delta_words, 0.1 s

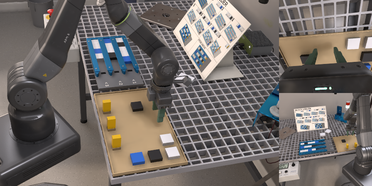R 120 855 936, -1 100 5, 25 5 -97, 52. Camera 1771, 4 63 77, 100 -6 0

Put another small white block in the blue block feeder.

R right 17 down 2 near 50 tipnear 2
